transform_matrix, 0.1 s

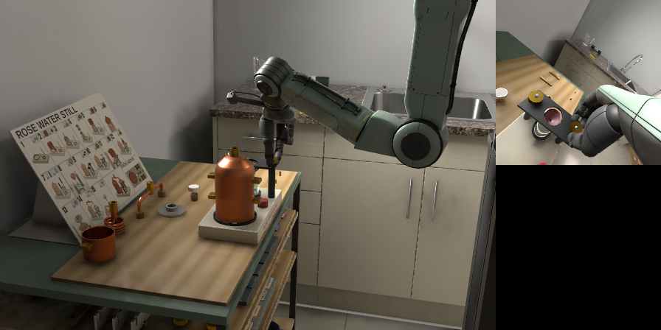R 432 -189 1015, 1 0 -100, 3 -100 0, 20, tips 21 36 148, 32 76 149, 7 75 148, -14 52 67. Base. Camera 137 1228 1504, 23 -91 -33, -97 -25 1
matrix: 0.999 0.034 0.010 0.432 0.034 -0.999 -0.002 -0.189 0.010 0.002 -1.000 1.015; gripper: 0.020; thumb: 0.021 0.036 0.148; index: 0.032 0.076 0.149; middle: 0.007 0.075 0.148; ring: -0.014 0.052 0.067
base: 0.000 0.000 0.000

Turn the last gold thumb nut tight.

matrix: 1.000 0.027 0.008 0.432 0.027 -1.000 -0.001 -0.189 0.008 0.002 -1.000 1.015; gripper: 0.021; thumb: 0.022 0.037 0.148; index: 0.032 0.078 0.149; middle: 0.007 0.077 0.148; ring: -0.013 0.051 0.067
